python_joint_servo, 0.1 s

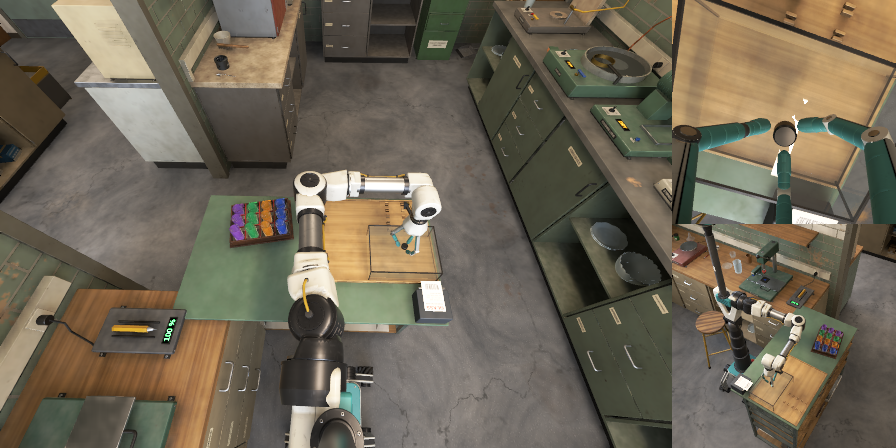R joints 78 78 106 99 -86 -87 15, -284 -579 119, 1 0 -100, -98 20 -1, 34, tips 0 -23 200, 20 12 200, -21 12 200. Torso joints 468. Base. Head -88 58. Camera -26 -82 1079, 2 -52 -85, -100 -3 0
arm.servo_j([1.356, 1.353, 1.853, 1.720, -1.507, -1.516, 0.259])
arm.gripper.move(0.034)
arm.move_thumb(0.000, -0.023, 0.200)
arm.move_index(0.020, 0.012, 0.200)
arm.move_middle(-0.021, 0.012, 0.200)
torso.move(0.468)
base.move(0.000, 0.000, 0.000)
head.move(-1.537, 1.013)

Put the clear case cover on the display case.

arm.servo_j([1.365, 1.355, 1.871, 1.716, -1.506, -1.486, 0.262])
arm.gripper.move(0.024)
arm.move_thumb(0.000, -0.018, 0.200)
arm.move_index(0.015, 0.009, 0.200)
arm.move_middle(-0.017, 0.009, 0.200)
head.move(-1.536, 1.013)
